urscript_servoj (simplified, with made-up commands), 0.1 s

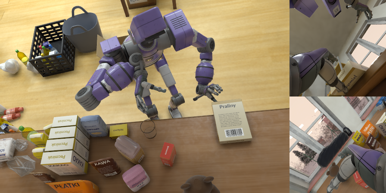R joints 139 41 -73 144 -144 115 -3, 503 -94 372, 86 48 -16, 47 -88 -9, 96, tips 15 -12 123, 21 106 124, 4 106 125, -13 107 122. L joints 20 39 -34 97 -128 -84 142, 429 258 15, 97 15 17, 17 3 -98, 92, tips 15 6 124, 20 -98 127, 4 -103 125, -12 -104 121. Torso joints 278. Camera 1094 -155 1303, -56 2 -83, 33 92 -20
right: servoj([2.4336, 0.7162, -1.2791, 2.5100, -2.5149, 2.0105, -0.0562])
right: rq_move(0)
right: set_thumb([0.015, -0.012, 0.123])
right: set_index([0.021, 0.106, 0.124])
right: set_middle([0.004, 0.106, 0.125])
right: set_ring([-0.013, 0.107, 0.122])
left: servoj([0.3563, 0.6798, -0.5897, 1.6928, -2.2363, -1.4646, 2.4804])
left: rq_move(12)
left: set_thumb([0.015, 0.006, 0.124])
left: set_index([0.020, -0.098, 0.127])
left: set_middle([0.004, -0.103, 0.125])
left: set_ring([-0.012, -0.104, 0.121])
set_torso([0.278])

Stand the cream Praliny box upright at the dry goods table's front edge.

left: servoj([0.4262, 0.6591, -0.5881, 1.6410, -2.2169, -1.4306, 2.4960])
left: rq_move(66)
left: set_thumb([0.015, -0.007, 0.124])
left: set_index([0.021, -0.092, 0.126])
left: set_middle([0.004, -0.091, 0.125])
left: set_ring([-0.012, -0.092, 0.121])
